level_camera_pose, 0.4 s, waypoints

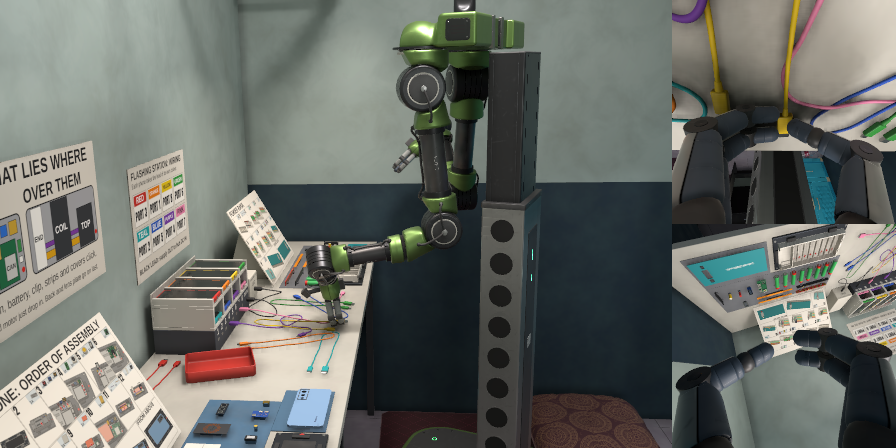R 213 389 2542, -72 68 -16, -4 -26 -96, 19, tips 0 -19 130, 12 17 131, -12 18 130. L -9 730 1879, 21 97 10, 4 -11 99, 7, tips 0 12 128, 12 -13 131, -12 -12 130. Base. Camera 735, -1 23 97, 100 3 0
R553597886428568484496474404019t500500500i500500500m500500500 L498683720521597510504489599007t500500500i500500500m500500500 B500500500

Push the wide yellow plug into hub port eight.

R553597885428568484496474404020m500500499 L496679720521597509505490599000t500495497i500506497m500505498 B500500499
